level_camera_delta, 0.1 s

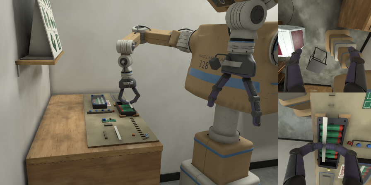R -39 360 1141, 11 99 2, -96 11 -26, 4, tips 0 -12 130, 0 9 131. L 248 179 549, 0 100 0, -43 0 90, 126, tips 0 75 146, 0 -74 147. Base. Camera 413, 1 25 97, 100 -4 0

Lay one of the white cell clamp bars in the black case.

R504506516501500499496t500504498i500494497 L500500500 B500500500
